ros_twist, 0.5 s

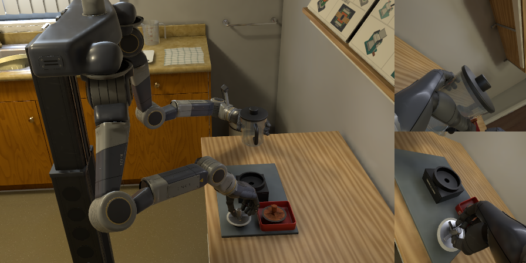R 420 -172 63, 0 0 -100, 87 50 0, 23, tips 15 28 124, 21 65 125, 4 67 125, -13 65 121, -27 66 109. L 515 149 177, 1 -100 0, -100 -1 0, 91, tips 14 8 124, 21 -102 125, 4 -93 127, -12 -94 121, -29 -105 102. Base. Camera 272 -1165 929, 2 87 -50, 100 -5 -4

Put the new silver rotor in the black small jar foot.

right_twist: {linear: {x: 0.000, y: 0.000, z: 0.000}, angular: {x: 0.00, y: 0.00, z: 0.00}}
right_gripper: {position: 0.010}
right_thumb: {thumb_x: 0.000, thumb_y: 0.012, thumb_z: 0.000}
right_index: {index_x: 0.000, index_y: -0.008, index_z: 0.000}
right_middle: {middle_x: 0.000, middle_y: -0.013, middle_z: 0.000}
right_ring: {ring_x: 0.000, ring_y: -0.016, ring_z: 0.000}
right_little: {little_x: 0.000, little_y: -0.013, little_z: 0.000}
left_twist: {linear: {x: 0.000, y: 0.000, z: 0.000}, angular: {x: 0.00, y: 0.00, z: 0.00}}
left_gripper: {position: 0.076}
left_thumb: {thumb_x: 0.000, thumb_y: 0.000, thumb_z: 0.000}
left_index: {index_x: 0.000, index_y: 0.000, index_z: 0.000}
left_middle: {middle_x: 0.000, middle_y: 0.000, middle_z: 0.000}
left_ring: {ring_x: 0.000, ring_y: 0.000, ring_z: 0.000}
left_little: {little_x: 0.000, little_y: 0.000, little_z: 0.000}
cmd_vel: {linear: {x: 0.000, y: 0.000}, angular: {z: 0.000}}
